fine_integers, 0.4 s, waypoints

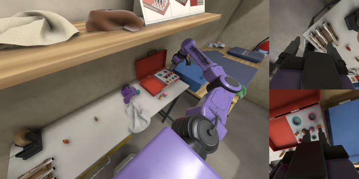R 426 -706 106, 24 -2 -97, -10 -99 0, 30. L 319 379 121, -1 0 -100, 64 -77 0, 94. Base. Head -38 48. Camera 113 -49 554, 53 -41 -74, -62 -79 0
42604,-70650,10577,31024,-1561,3870,3008,31934,37947,12147,29526,10720,-97,9400,0,0,0,-6647,8376

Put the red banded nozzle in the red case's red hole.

41827,-60288,11629,31054,-1686,3827,3808,31903,37995,12136,29526,10655,-90,9400,-1,1,5,-6646,8376
